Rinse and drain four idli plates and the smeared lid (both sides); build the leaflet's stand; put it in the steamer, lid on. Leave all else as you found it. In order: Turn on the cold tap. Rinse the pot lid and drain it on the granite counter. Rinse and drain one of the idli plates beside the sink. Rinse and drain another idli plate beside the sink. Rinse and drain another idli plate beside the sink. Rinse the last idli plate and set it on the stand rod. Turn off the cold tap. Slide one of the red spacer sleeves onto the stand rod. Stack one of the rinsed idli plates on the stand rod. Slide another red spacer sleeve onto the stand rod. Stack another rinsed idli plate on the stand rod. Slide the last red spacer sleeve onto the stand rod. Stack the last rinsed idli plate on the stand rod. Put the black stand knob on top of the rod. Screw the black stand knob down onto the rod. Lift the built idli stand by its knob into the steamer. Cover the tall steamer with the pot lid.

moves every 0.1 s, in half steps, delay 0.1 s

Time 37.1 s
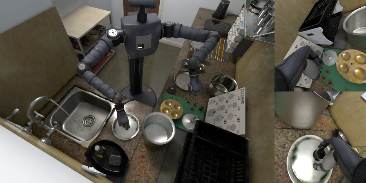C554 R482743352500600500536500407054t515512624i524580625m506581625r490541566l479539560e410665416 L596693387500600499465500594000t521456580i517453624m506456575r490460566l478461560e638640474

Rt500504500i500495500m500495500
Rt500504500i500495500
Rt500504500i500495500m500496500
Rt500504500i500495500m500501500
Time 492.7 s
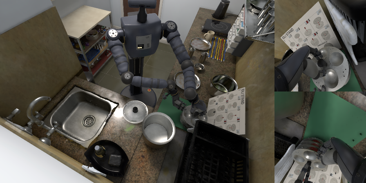C554 R592725375576520438484598513000t515542623i520553624m505553624r488553622l472552609e485681412 L608716362500600500402500517043t515482624i524424626m507424625r490460566l478461559e599681445

L504500500t500495500i500506500m500505500
L504500500i500506500
Lt500496500i500506500m500505500
Lt500496500i500506500m500505500
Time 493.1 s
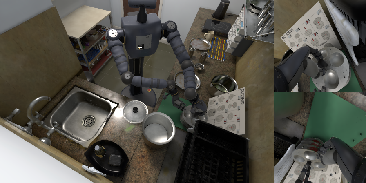C554 R592725375576520438484598513000t515542623i520553624m505553624r488553622l472552609e485681412 L609716362500600500402500517033t515478624i524431626m507429625r490460566l478461559e599681445

Li500506500m500505500
L500502500t500496500i500501500m500505500
L498502500500506500500t501492498i499505498m500504498
L498504502500538500500t503475492i498514495m499511495r500499498l501500498
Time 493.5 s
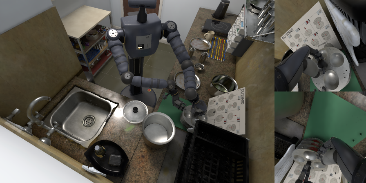C554 R592725375576520438484598513000t515542623i520553624m505553624r488553622l472552609e485681412 L609716362500600500402500519028t515476624i524433626m507433626r490460566l478461559e599681445

L500504502500574500500t504462484i497521493m499518492r500500497
L502502502500594500500i497521493l501500497
L502502502500598500500t503461482i496522492m499519492r500500497e571510561
L502502502500596500500t503459480i496523491m499519491r500500497l500500498
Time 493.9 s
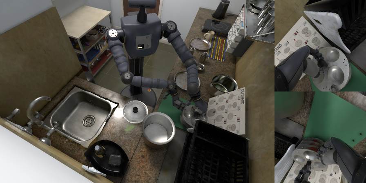C554 R592725375576520438484598513000t515542623i520553624m505553624r488553622l472552609e485681412 L609716362500600500431500572024t517473624i524434625m506434625r490460563l479461556e612685456

L502502502500596500500r500500497l500500498
L504502502500598500500r500500497l500500498
L504502502500596502500
L504502502500594502500t502460481r500499497l500499498
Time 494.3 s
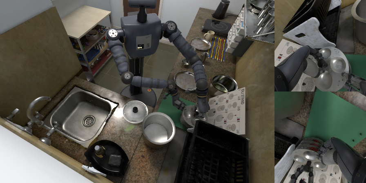C554 R592725375576520438484598513000t515542623i520553624m505553624r488553622l472552609e485681412 L609716362500600500494500600024t517473624i525434625m506434625r490460559l479461554e621683463

L504502502500594500500
L506502500500594500500
L506502500500592500500r499499499l500499498
L504500500500578500500
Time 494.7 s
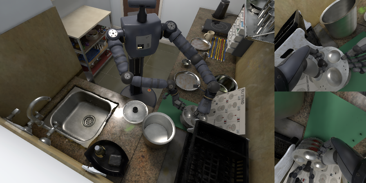C554 R592725375576520438484598513000t515542623i520553624m505553624r488554622l472552609e485681412 L609716362500600500558500581024t518473624i525434625m506434625r490459557l479459552e619677457

L504502500500560500500
L504502500500550500500t500460481r500499499l500499499
L504502500500546500500
L504500500502532500500
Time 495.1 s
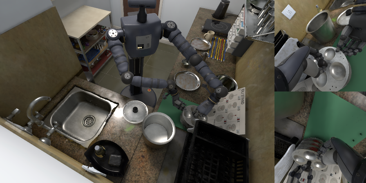C554 R592725375576520438484598513000t515542623i520553624m505553624r488554622l472552609e485681412 L609716362500600499585501553024t517473624i525434625m506434625r490458556l478458551e610668446

Rt506536478i499478489m500488494
L504500502500504498500
hold
L504500502500500500500
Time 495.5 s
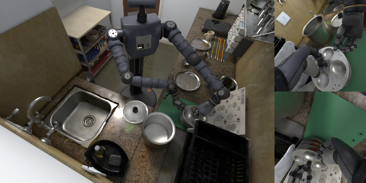C554 R592725375576520438484598513000t515542623i521553625m502553624r488554622l472552609e485681412 L610716362500600499588500547024t517473624i525434625m506434625r490458556l478458550e608665444

hold
L502500500t500464485i496522492m499518492r500499500
L500502500t499482495i498510497m500508497
L496502500t500501500i500499500m500499500r500501500
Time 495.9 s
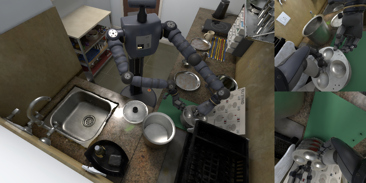C554 R592725375576520438484598513000t515542623i521553625m502553624r488553622l472552609e485681412 L610716362500600500588500547024t517473624i525434625m505434625r490457556l478458550e607665444

L498502500502484500500t500501500i500498500m501498500r500501500
L498502500502464500500t500502500i500497500m500497500
L498502500500452500500t500502499i500496500m500496500
L498500502500448500500t500508500i500492500m500491500r500501502l500501501
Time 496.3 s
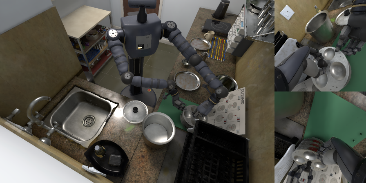C554 R592725375576520438484598513000t515542623i521553625m502553624r488553622l472552609e485681412 L609717362500600500576499565031t516477624i525431626m506430625r490458556l478458550e614673451

L498500502500438500500t500508500i499493500m500494500r500501506l501502505
L496500500500422500500t499505501r500501505l500502504e524550552
L498500500498408500500t499501500i499499500l501502506
Ri498479489m503488493 L498498500498402500500t499499500r500500502
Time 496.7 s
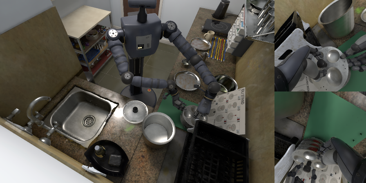C554 R592725375576520438484598513000t515542623i521553625m502553624r488553622l472552609e485681412 L609717362501600500531499595044t515484624i524424626m506424625r490459561l478460555e619683462

L498498500500402500500r500500502l501500504e491528513
L498498498500398502500t500499500r500500502l500500502
L498498498500394500500r500500502l500500502
L498500498500392500500r500500502
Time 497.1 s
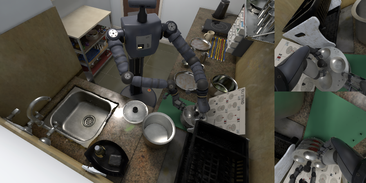C554 R592725375576520438484598513000t515542623i521553625m503553624r488553622l472552609e485681412 L609717362500600500458500591043t515483624i524424626m506424625r490459564l479461559e615688461

L498500498500392500500r500500502
Rt505536479r500491495 L498500500502390500500
L496498500502400498500
L496498500502440498500
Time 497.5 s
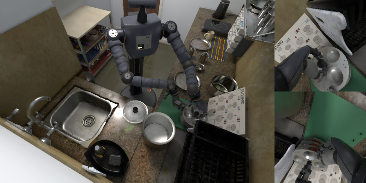C554 R592725375576520438484598513000t515542623i521553625m503553624r486553622l472552609e485681412 L609717362500600499407500536043t515482624i524424626m506424625r490459566l479461560e601686449

Rr502492497
L502500504502496500500
hold
hold
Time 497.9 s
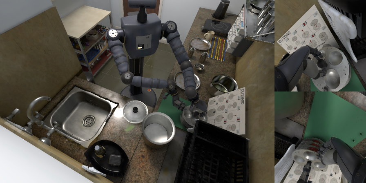C554 R592725375576520438484598513000t515542623i521553625m503553624r487553622l472552609e485681412 L610717362500600500404500527043t515482624i524424626m506424625r490459566l479461560e599685447

R500500504502504500500
R505500508502510500500
R507500510500512500500
R507498510500512498500
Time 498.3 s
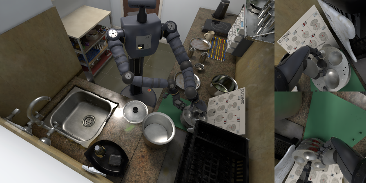C554 R593725376572521434484598514000t515542623i521553625m503553624r487553622l472552609e487682413 L609717362500600500404500527043t515482624i524424626m506424625r490459566l479461560e598685447

R507498510502512498500
R507498508502512500500
R504498506
hold
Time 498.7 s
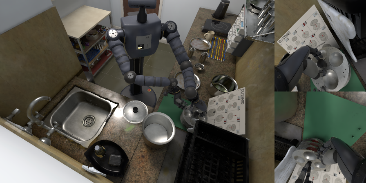C554 R594725377567521429485598515000t515542623i521553625m503553624r487553622l472552609e491682415 L609717362500600500404500527043t515482624i524424626m506424625r490459566l479461560e598685447

Rr502491495
hold
Lt500496500i500505500m500503500
Lt500495500i500506500m500504500
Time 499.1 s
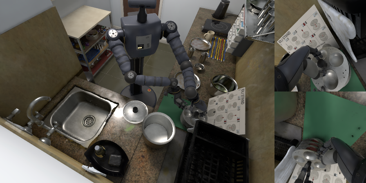C554 R594725377567521429485598515000t515542623i521553625m503553624r488553622l472552609e491682415 L609717362500600500404500527042t515482624i524425626m506425625r490459566l479461560e599685447

Li500506500m500504500
Lt500496500i500506500m500504500
Lt500496500i500506500m500504500
Lt500496500i500506500m500504500
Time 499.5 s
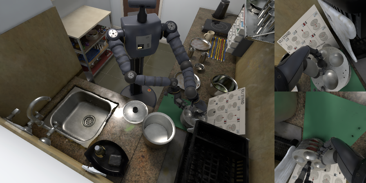C554 R594725377567521429485598515000t515542623i521553625m503553624r488553622l472552609e491682415 L609717362500600500404500527030t515476624i524432626m506430625r490459566l479461560e599685447

Lt500496500i500501499m500504500
Rt505535479m502487492r501492496 Lt500501500m500501500
Lt501483496i498511497m500507498r500500499l500500499
Lt503468488i497519494m500514494r500500497l501500497
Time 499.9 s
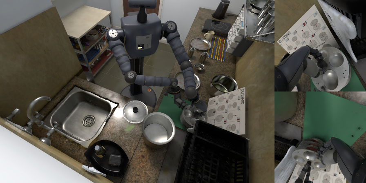C554 R594725377567521429485598515000t515542623i521553625m503553624r487553621l472552609e491682415 L609717362500600500404500527028t515475624i524433625m506432625r490459565l479461560e599685447

Lt503467488i497519494m500514494
Li497519494m500514494r500500497
Lr500500497l501500497
hold
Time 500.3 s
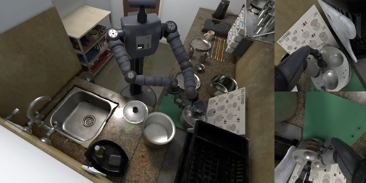C554 R594725377567521429485598515000t515542623i521553625m504553624r487553621l472552609e491682415 L609717362500600500404500527025t515474624i524434626m506433625r490459562l479461556e599685447

Lr500500497
L498502500r500500497l500500498
L498502500500506500500
L500502502500540500500e536510528
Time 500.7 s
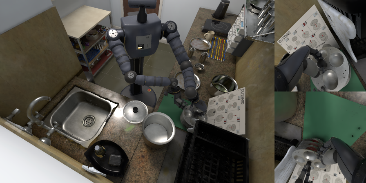C554 R594725377567521429485598515000t515542623i521553625m504553624r487553621l472552609e491682415 L609717362500600500404500529025t515474624i524434626m506433625r491460558l479461553e599685447

L500502502500578500500t504465485i497521493m499516493r499499498l500499498
L500504502500596500500t505461482i497523491m499518492
L502502502500600500500t505457479i497526490m499520491
L502502502500600500500t503458479r500498499l500499499
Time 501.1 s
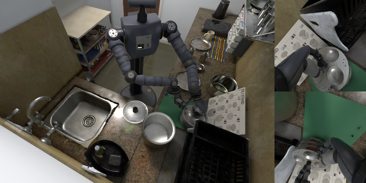C554 R594725377567521429485598515000t515542623i521553625m504553624r487554622l472552609e491682415 L609717362500600500440500580024t518473624i524433626m505434624r490459557l479460552e612688458

Rt504535480i498478488 L500502500500592500500t501458479
L500502500500560500500
hold
hold
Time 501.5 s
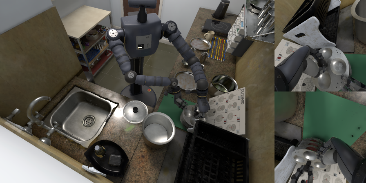C554 R594725377567521429485598515000t515542623i522553625m504553624r487554622l472552609e491682415 L610717362500600500480500598024t518473624i525434626m505435624r490457556l478459551e617687463

hold
L500502502500542500500
L502502502500578500500
L502502500500562500500t500458480l500499500
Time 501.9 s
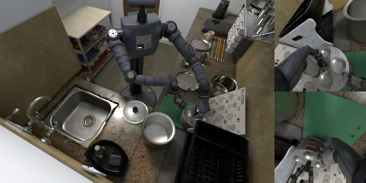C554 R594725377567521429485598515000t515542623i522553625m504553624r487554622l472552609e491682415 L609717362500600500507500600023t519472624i525433626m505435624r490457556l478459551e619685464

hold
L500502500500506500500
Lt498459480
hold
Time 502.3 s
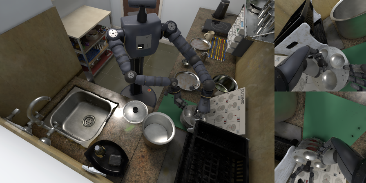C554 R594725377567521429485598515000t515542623i522553625m504553624r487554622l472552609e491682415 L610717362500600499518501598023t519473624i525434626m505435624r490457556l478458551e619685463

L500502502502502500500
L500502502502518500500
L500502500500534500500
L502502502500530500500
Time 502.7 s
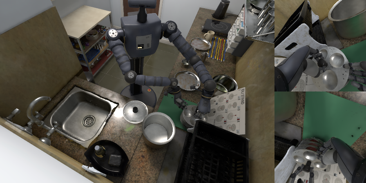C554 R594725377567521429485598515000t515542623i522553625m504553624r487554622l472552609e491682415 L610717362500600500529500596023t519473624i525434626m505435624r490457556l478458551e619683462

L502502502t497459480
hold
hold
L502502502500540500500e501474482
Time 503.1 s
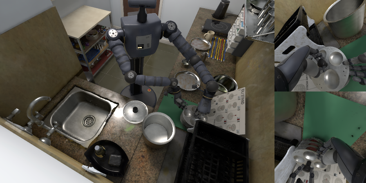C554 R594725377567521429485598515000t515542623i522553625m504553624r487554622l472552609e491682415 L610717362500600500534500594023t518473624i525434626m505434624r490457556l478458551e619683461

L502502500500576500500
L502502500500564500500
R498500498
Lt496459480
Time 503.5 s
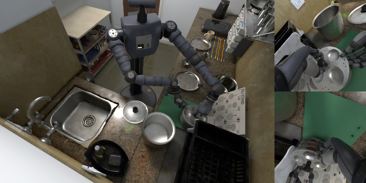C554 R594725377567521429486598515000t515542623i522553625m504553624r487554622l472552609e491682415 L610717362499600500566500575023t518473624i525434626m505434624r490457556l478458551e616676455

Rt505534481m501486492
L500502500500504500500
Ri497478488m500488493 L502502500500514498500
Rm496492496 L502502500500524498500
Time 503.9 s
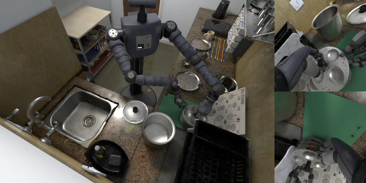C554 R594725377567521429485598515000t516541623i522552625m509553624r487553621l472552609e491682415 L610717362500600500569501572023t518472624i525434626m505434624r490457556l478458551e616676454

L502502500500530498500
Rm499489494 L502502500500532500500t495459479
Rm500487493 L502502500502534500500
L502502500502534500500
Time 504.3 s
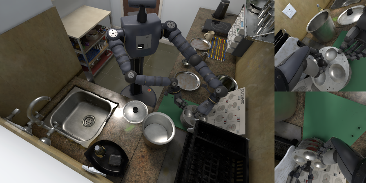C554 R594725377567521429486598515000t515542623i521553625m504553624r487554621l472552609e491682415 L610717362499600500583500556023t518472624i525434626m505434625r490457556l478458551e611670447

L500502500500532498500
Rm503485491 L500502502500520498500t494459480
L500502502500510498500
hold
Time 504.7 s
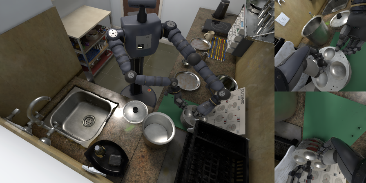C554 R594725377567521429486598515000t515541623i521552625m504553624r487553621l472552609e491682415 L610717362500600500590500544023t518472624i525434626m505434625r490457556l478458551e603660440

Rm501487492
Lt498469488i496520493m501515494
Lt497489497i498507498m501505498
Rm499489494 L500500502500500500500t500501500i500499500m500499500
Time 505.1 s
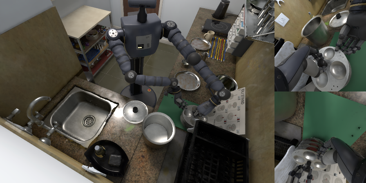C554 R594725377567521429485598515000t515541623i521552625m506553624r487553621l472552609e491682415 L610717362500600500590500544024t519473624i525433626m505434625r490457556l478458551e603660440

L500500502500488500500t499502500i500498500m499498500
L500500502500474500500t499503500i500497500m499497500
Rm500488493 L500500504500466500500t499503500i500497500m500496500
L500500502500464500500t498509500i499492499m501490500r500500503l501502502
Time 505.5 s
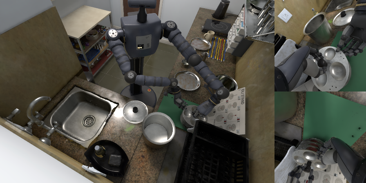C554 R594725377567521429485598515000t515541623i521552625m504553624r487553621l472552609e491682415 L610717362500600500582500558031t518476624i525429626m504430625r490457556l478458551e611671448

Rm501487492 L498500500500452500500t498507500m502491500r500501504l501503503
Rm502486491 L498498500500442500500t497504500i499496499m501495500r500502507l501502506
L498498502498458500500i499500500m501501500e529524538
L498498500498482502500r500500503l500500503
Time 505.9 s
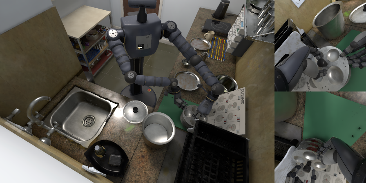C554 R594725377567521429485598515000t515541623i521552625m504553624r487553621l472552609e491682415 L610717362500600500558500582044t516482624i524423625m506423625r490459563l479461556e618678458

Rm501487493 Lr500500502l500500502
Lr500500502l500500502
Lt500497500i500503500m500503500r500501503
Rm503485491 L496498502t500495500i500505500m500504500
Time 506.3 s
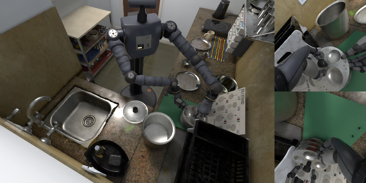C554 R594725377567521429485598515000t515541623i521552625m502553624r487553621l472552609e491682415 L610717362499600500556500583042t515482624i524425625m506425625r490459565l478461559e618678458

L496498500m500504500
L496500500t500496500i500504500m500504500
Lt500496500i500504500m500504500
Lt500496500i500504500m500504500
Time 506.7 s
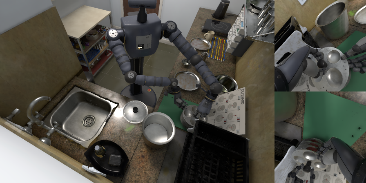C554 R594725377567521429485598515000t515541623i521552625m503553624r487553621l472552609e491682415 L609717362499600500556500583032t515477624i524430625m506430625r490460566l479461559e618679458

L500500500500500498500t500501500i500504500m500504500
Li500505500m500504500
L498500500500502500500t500493498i500502499m500502499
L500502502500522500500t502474492i499509497m500509496r500500497l500500499
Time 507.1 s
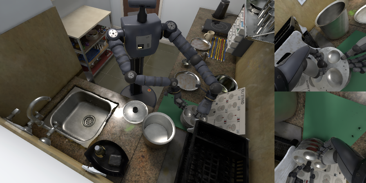C554 R594725377567521429485598515000t515541623i521552625m503553624r487553621l472552609e491682415 L609717362500600500557500582029t515478624i524434625m506433625r490460566l479461559e618678458

L502502502500542500500t504459484i498516494m499516493l501500497
Ri498477487 L500500500500554500500t505456480i497521492m499520491r500500497
L498500498500554500500t502458480i497522492r500500497
L496500498500538500500i497523491r500500497l501499498
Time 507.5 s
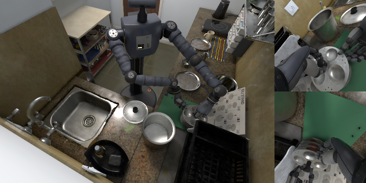C554 R594725377567521429485598515000t515541623i520552624m503553624r487553621l472552609e491682415 L610717362500600500581500558023t522472624i524433625m505435624r490460563l479461556e612671449

Lt497459480r500500497l501499498
Lr500500497l500500498
Lt495459480r500500497l500500498
hold
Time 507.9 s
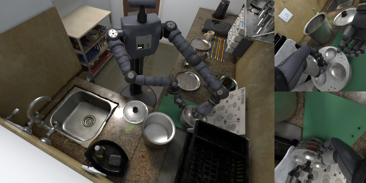C554 R594725377567521429485598515000t515541623i520552624m503553624r487553621l472552609e491682415 L609717361500600500585500553023t522472624i525433625m505435624r491460559l479460554e609668446

R496498496500496498500 Lt494460480r500499498l500499498
R494498494500492498500
R491498491502488500500
R491498491502488500500 Lt493460480r499499499l500499499
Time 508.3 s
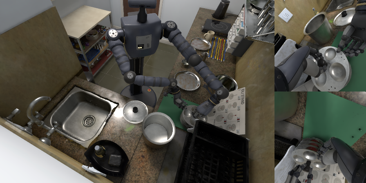C554 R593725376571521432485598514000t515541623i520552624m503553624r487553621l472552609e488682414 L609717361500600500585500553023t522472624i525433625m504435624r491459557l479459552e610668446

R491498489500488500500
R491498489500488500500
Lt492460480r500499499
hold
